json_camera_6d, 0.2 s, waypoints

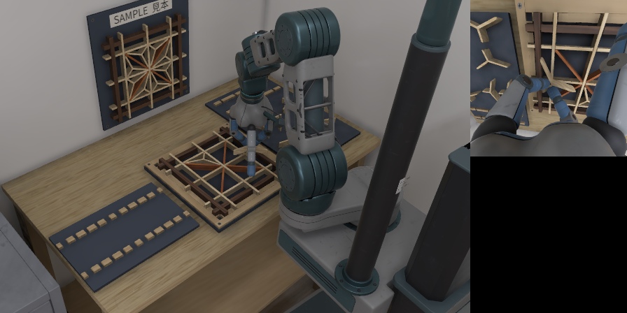R 41 -41 1421, -1 68 74, -100 0 0, 0, tips 0 -10 157, 129 0 133, 0 9 157, -126 0 136. Base. Camera 1759, 5 -77 -64
{"arm": {"position": [0.041, -0.041, 1.421], "rotation": [0.000, 0.735, -0.678, -1.000, -0.004, -0.004], "gripper": 0.000, "thumb": [0.000, -0.010, 0.157], "index": [0.129, 0.000, 0.133], "middle": [0.000, 0.009, 0.157], "ring": [-0.126, 0.000, 0.136]}, "base": [0.000, 0.000, 0.000]}

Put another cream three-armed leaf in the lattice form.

{"arm": {"position": [0.030, -0.023, 1.419], "rotation": [-0.025, 0.731, -0.682, -1.000, -0.017, 0.019], "gripper": 0.000, "thumb": [0.000, -0.003, 0.153], "index": [0.128, 0.000, 0.134], "middle": [0.000, -0.001, 0.152], "ring": [-0.125, 0.000, 0.136]}, "base": [0.000, 0.000, 0.000]}
